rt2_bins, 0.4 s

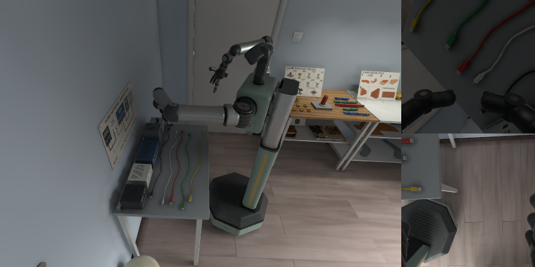R 412 -276 309, 30 13 -95, 43 -91 1, 126, tips 0 -75 145, 23 74 147, 0 74 147, -23 74 147. L 554 103 138, -23 -41 -88, 48 74 -47, 24, tips 0 22 129, 23 -101 131, 0 -20 131, -23 -102 129. Base. Camera -70 1124 1016, 29 -72 -63, -91 -41 5

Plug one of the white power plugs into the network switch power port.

0 128 128 128 128 128 128 0 128 128 128 128 128 128 128 128 128 128 128 128 131 125 108 144 105 78 206 128 128 128 128 128 128 128 128 128 128 128 129 128 128 128
